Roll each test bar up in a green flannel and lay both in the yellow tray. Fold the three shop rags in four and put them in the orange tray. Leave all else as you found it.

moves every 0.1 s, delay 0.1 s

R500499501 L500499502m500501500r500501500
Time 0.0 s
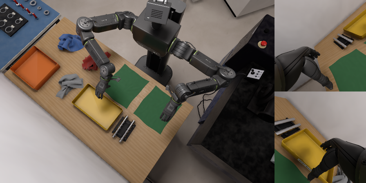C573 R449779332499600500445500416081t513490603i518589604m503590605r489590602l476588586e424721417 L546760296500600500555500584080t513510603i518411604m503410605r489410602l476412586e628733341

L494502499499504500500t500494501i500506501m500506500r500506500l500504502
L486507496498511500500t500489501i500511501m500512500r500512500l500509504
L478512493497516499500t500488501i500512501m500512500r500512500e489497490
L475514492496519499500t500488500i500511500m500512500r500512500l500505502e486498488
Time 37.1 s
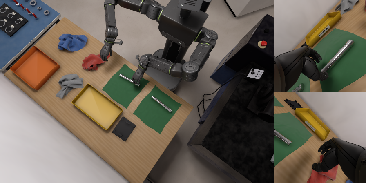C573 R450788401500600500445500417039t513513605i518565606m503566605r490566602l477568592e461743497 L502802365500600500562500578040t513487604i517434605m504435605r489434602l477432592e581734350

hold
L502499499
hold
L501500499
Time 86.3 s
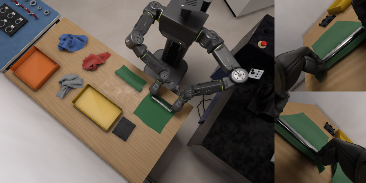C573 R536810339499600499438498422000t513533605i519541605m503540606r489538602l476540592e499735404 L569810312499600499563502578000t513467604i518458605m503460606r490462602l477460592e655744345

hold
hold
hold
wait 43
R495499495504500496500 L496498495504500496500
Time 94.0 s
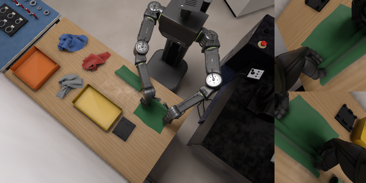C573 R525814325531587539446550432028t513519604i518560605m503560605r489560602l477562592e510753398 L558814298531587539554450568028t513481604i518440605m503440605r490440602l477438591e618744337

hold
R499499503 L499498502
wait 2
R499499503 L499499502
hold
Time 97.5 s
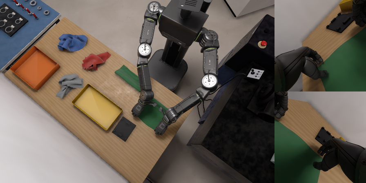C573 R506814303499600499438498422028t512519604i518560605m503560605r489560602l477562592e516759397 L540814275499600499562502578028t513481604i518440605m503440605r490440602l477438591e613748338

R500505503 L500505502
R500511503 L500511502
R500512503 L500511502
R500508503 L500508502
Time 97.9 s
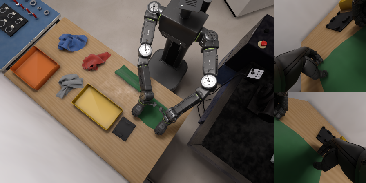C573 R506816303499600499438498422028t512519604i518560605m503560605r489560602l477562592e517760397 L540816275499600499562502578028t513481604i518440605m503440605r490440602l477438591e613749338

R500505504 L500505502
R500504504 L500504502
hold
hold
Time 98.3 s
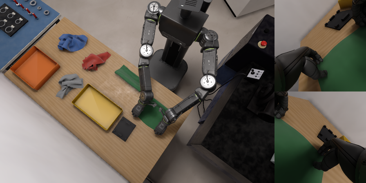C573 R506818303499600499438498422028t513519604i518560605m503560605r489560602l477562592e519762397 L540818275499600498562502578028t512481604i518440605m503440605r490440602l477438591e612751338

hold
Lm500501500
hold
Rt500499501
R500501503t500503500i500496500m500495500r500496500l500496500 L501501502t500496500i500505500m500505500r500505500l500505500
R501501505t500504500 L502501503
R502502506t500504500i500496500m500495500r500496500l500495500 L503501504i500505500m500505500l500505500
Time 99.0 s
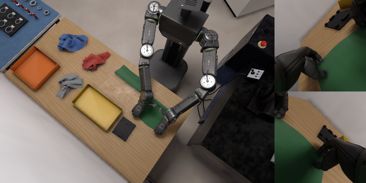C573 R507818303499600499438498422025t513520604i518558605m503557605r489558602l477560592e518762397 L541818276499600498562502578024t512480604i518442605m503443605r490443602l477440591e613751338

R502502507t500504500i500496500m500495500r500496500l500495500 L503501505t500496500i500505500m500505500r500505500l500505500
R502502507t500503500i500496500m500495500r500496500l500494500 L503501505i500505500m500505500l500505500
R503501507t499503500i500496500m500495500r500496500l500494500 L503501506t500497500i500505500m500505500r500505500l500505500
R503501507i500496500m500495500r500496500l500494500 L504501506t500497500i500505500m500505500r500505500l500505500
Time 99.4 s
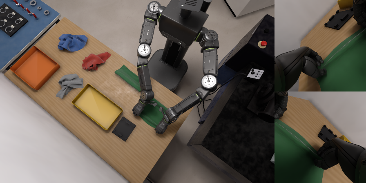C573 R507818304499600499438498422013t513526604i518553605m503551605r489553602l477553592e513761398 L541818277499600498562502578013t512475604i518449605m503449605r490448602l476447591e614750338

R503501506t499502500i500496500m500495500r500496500l500494500 L504501506t500497500i500505500m500505500r500505500l500505500
R502501506t500502500i500496500m500495500r500496500l500494499 Lt500497500i500505500m500505500r500505500l500505500
Rt500502500i500496500m500495500r500496500l500494499 L502501504t500497500i500505500m500505500r500505500l501505500
Rt500502500i500496500m500495500r500496500l500494500 Lt500497500i500505499m500505500r500505500l501505500
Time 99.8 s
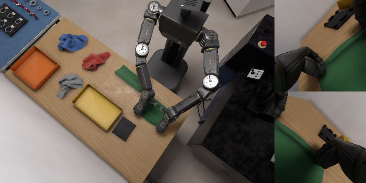C573 R508818305499600498438498422004t513529604i518548605m503545605r489548602l476545592e510761399 L542818278499600498562502578003t513471604i518454606m503455605r489454602l476453592e616749337

Rt500502500i500496500m500496500r500496500l501495500 Lt500497500i500505499m500505500r500505500l500505500
R500501502t500503500i500496500m500495500r500496500l501497500 Lt500496500i500505499m500505500r500505500l500505500
Ri500496500r500495500
Rt500504500i500496499r500495500 Lt500495500
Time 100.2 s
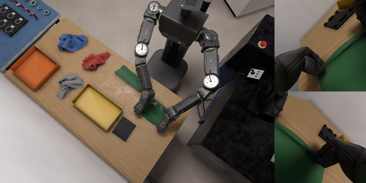C573 R508818306499600499438498422000t513530604i518543605m503540605r489544602l477540592e511761399 L543818278499600498562502578000t513470605i518458605m503460606r489460602l476459592e616749337

Rt500505500i500495499r500495500 Lt500491497i499505498m500503498
Lt502476490i498513494m501507496
Rt501516494i499492497m501495498 Lt504464480i497521490m502511494
Rt503530485i498484492m502491495 Lt505461476i497523487m502512493
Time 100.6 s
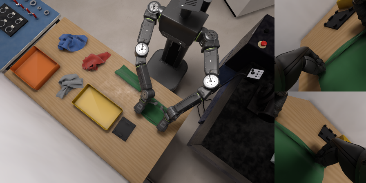C573 R508818306499600499438498422000t513530605i518542606m503540606r489538602l477540592e511761399 L543818278499600498562502578000t513469605i518458606m504461605r489461602l477460592e616749337

Rt506539476i497477488m502487493 Lt505462476
Rm502488493
R500499503 L501499501
R502492505 L503492503
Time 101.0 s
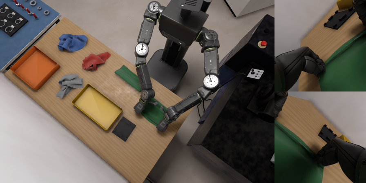C573 R509818306499600499438498422000t513532605i518542605m503537605r489538602l477540592e511761399 L543818278499600499562502578000t513467604i518457606m503462605r489461602l477460592e616749337

R504484507t505538476 L505484506
R506478510 L507479509
R508477513e484491505 L508477512
R508478514 L509478513
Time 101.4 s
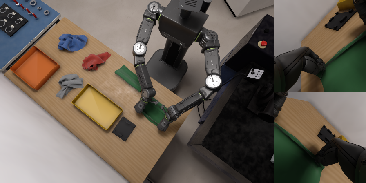C573 R510814307499600499438498422000t513532605i518542605m504537605r489538602l477540592e507758400 L544814279499600498562502578000t513467604i518457606m503462605r489461602l477460592e620747337

R509480514 L509480514e513485501
R510480515500500500500 L511480515500500500500
R512479517499500501500 L512480517
R513479518e489483504 L513479518499500501500
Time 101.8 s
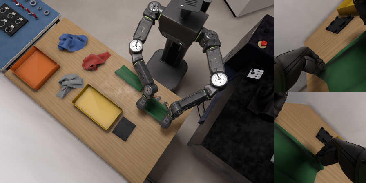C573 R513806312498600498438498422000t513532605i518542605m504537605r489538602l477540592e499753403 L548806284499600498562502578000t513467604i518457606m503462605r489461602l477460592e628740338

R512481517e491482503 L512481517
R507488512500500500500e496487503 L508487512
hold
hold
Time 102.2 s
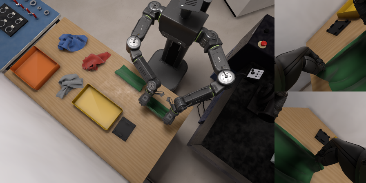C573 R517801317497600497438496422000t513532605i518542605m504537605r489538602l477540592e497748404 L551801289498600497562504578000t513467604i518457606m503462605r489461602l477460592e633738339

L500499501
R500499502
hold
hold
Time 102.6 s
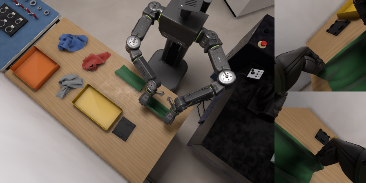C573 R517801317498600497438497422000t513532605i518542605m504537605r489538602l477540592e497748404 L551801289498600497562503578000t513467604i518457606m503462605r489461602l477460592e634738339

hold
R506495509e498492502 L506495509
R512491516499500501500e497483502 L512491517499500501500
R517487522e496476504 L517488523
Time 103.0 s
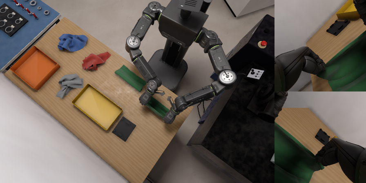C573 R519799319497600497438496422000t513532605i518542605m504537605r489538602l477540592e496746404 L553800291498600497562504578000t513467604i518457606m503462605r489461602l477460592e636737340

R518487524499500501500e497473505 L518488524499500501500
R518491524499500501500e500474504 L518491524499500501500
R517496524e502476503 L517495523
R518498524e504476503 L517498524
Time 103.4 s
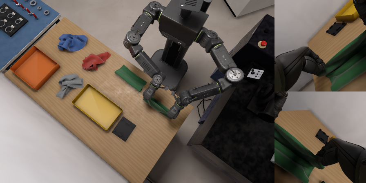C573 R525796327496600495438493422000t513532605i518542605m504537605r489538602l477540592e495736406 L559796299496600495562506578000t513467604i518457606m503462605r489461602l477460592e646736343

R518500524499500500500e506477502 L518500524499500501500
R518504524499500501500e509479501 L518504524
R517509523499500501500e511483499 L517509523498500501500
R516512522499500502500e511490497 L516512522498500501500
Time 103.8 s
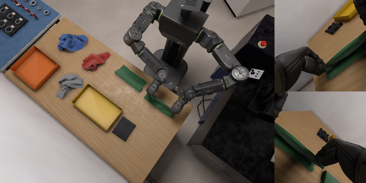C573 R531797334495600494438492422000t513532605i518542605m504537605r489538602l477540592e497730407 L565797306495600494562508578000t513466604i518457606m503462605r489461602l477460592e652737345

R515514522498500502500 L516514522498500502500
R515517521498500502500e504509495 L515517520
R514519519498500502500e503515494 L514519519498500502500
R513521517e501520494 L512521517
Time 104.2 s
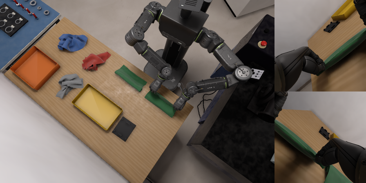C573 R536802340493599491438489422000t513532605i518542606m504537605r489538602l477540592e499728406 L570803313493599491562511578000t513466604i518457606m503462605r489461602l477460592e659741348

R511521516498500501500e500524494 L512521517498500501500m502511493
R510521514e499525495 L510521514
R508520511e502520495 L508520512
R505519508e503515496 L505519508
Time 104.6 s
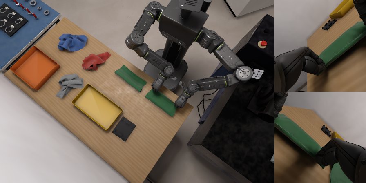C573 R540810345492599489438486423000t513532605i518542606m504537605r489538602l477540592e499735404 L574810318492599489562514578000t513466604i518457606m503462606r489461602l477460592e663745350

R502516505e502513497 L503516505
R501511503 L501511503
hold
hold
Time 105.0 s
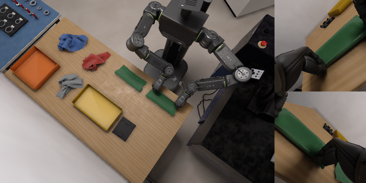C573 R541815346492599489438486422000t513532605i518542606m504537605r489538602l477540592e500740403 L575816319492599489562514578000t513466604i518457606m503462606r489461602l477460592e663747350

hold
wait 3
R499500500 L499499500
hold
hold
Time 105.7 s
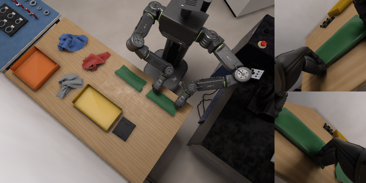C573 R541816346492599489438486422000t513532605i518542606m504537605r489538602l477540592e500741403 L575816319492599489562513578000t513466604i518457606m503462606r489461602l477460592e663747350

hold
hold
R500499502t504534480i498480490m501493495r500502500l499502500 L501499502t504467480i497521489m501508494r500499500l499498500
R501499502t502517492i499497498m500504499r499510501l498506501 L501499503t502484492i499506497m500497498r500493500l498493501
R501498503t500496499i500510500m500513500r499517501l498515501 L502499503t500506499i499491499m500485500r499484501l499485501
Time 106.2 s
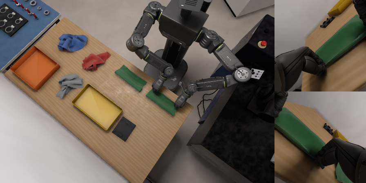C573 R541816346492599489438486422000t513532605i518542606m503538605r489539602l477541592e500741403 L575816319492599489562513578000t513466604i518457606m503461605r489461602l476459592e663747350

R502498503t499487500i500514500m500517500r499517500l500520500 L502498503t499515501i499485500m500482500r499483501l500484500
R502498504t499483501i500517500m501514500r501511500l502514499 L502497503t499518501i499484499m500483500r501489500
R502497504t499488501i500510499m500512500r501506499l502506499e503497499 L501497504t499512501i500490500m500491500r501493499l501494499
R502497504t500496500i500503499m500506500r501503500l501502500e504494499 L501497504t500504500i500498499m500497500l501496500
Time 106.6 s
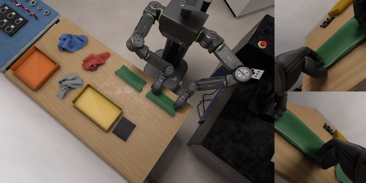C573 R542815347492599489438486423023t512521604i518559606m504555605r489557602l476560592e500740403 L576815319492599489561513578024t512479604i517441605m503442605r489444603l476443592e664747351

R501497503l500501500 L501497504i500501500l501497500
R501497502t500501500 L501497503
Lt500499500
hold
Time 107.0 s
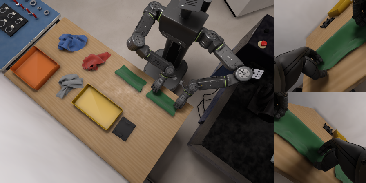C573 R542814348492599489438486422027t512520604i518559605m503559605r489559602l477561592e501738403 L576814320492599489562513578027t513481604i517441605m503441605r490441602l477439592e665747351

hold
R501492503 L501492503
R502485505e504485501 L502485504
R503480506e504480502 L503479505
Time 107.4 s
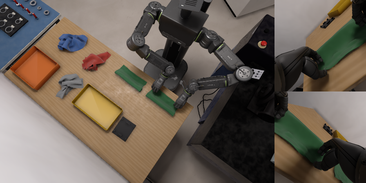C573 R542813348492599489438486422027t512520604i518559605m503559605r489559602l477561592e501738403 L577813321492599489562513578026t513480604i517441605m503441605r490441602l477439592e665747351

R500478507e502479504 L502478506499501501500
R484481510501500499500e488477512 L495483508498500502500
R465484515503500498500e474477521 L487489511496500503500
R452486518504500497500 L480493513495500504500
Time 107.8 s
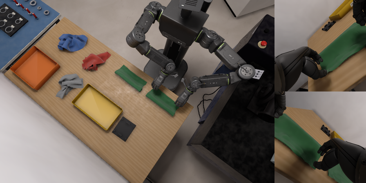C573 R538806351492599490438488422027t512520604i518559605m503559605r489559602l477561592e498728407 L576806323490599487561516577026t513480604i517441605m503441605r490441602l477439592e667746352

R447486520505500497500 L478494514495500504500
R446486520505500496500 L478494514495500505500
R447486520505500497500 L479494513494500505500
R447487520505500497500 L479494513494500505500
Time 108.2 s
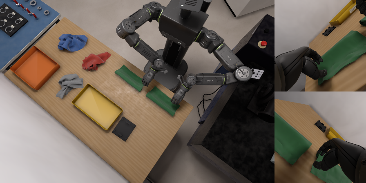C573 R520801358497600496438495422027t512520604i518559605m503559605r489559602l477561592e483723420 L568805327485597481560525576026t513480604i517441605m503441605r490441602l477439592e662746349

R450488518504500497500 L480494512494500504500e480497488
R464492514 L486496510496500503500
hold
R495498503501501500500
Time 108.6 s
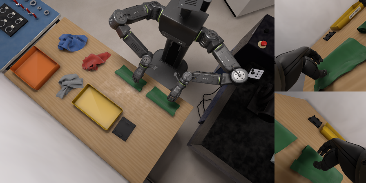C573 R507798362500600499438499422027t512520604i518559605m503559605r489559602l477561592e474721430 L562803330481595476559531575026t513480604i517441605m503441605r490441602l477439592e657746346

hold
hold
R500499501500500500500
L499499501t504499501i500497501
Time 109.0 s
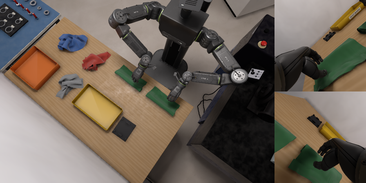C573 R506798362500600500437500422027t512520604i518559605m503559605r489559602l477561592e474721431 L562803330481595476559531575026t513480604i517441605m503441605r490441602l477439592e656746346

Lt523488498i501481500m500489503r500495501l500499500
Lt539471488i503461493m500470503r499481502l498493500
R500500501 Lt539456474i504451482m500445491r497456494l493477495
Lt518449464i504461480m500445480r496447482l491465486
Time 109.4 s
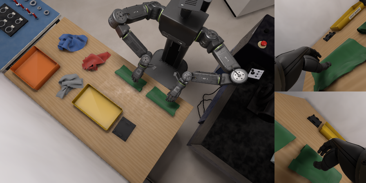C573 R506798362500600500438500422027t512520604i518559605m503559605r489559602l477561592e474721431 L562803330481595476559531575036t551455595i520404600m503410608r488420604l474430591e656746346

Lt497458468m501463479r497462482l493470484
Lt489474480i501492493
Lt490490493i500495495m500494494r500493493l499494494
Lt494497500i500496496m500497497r500495495l499496495
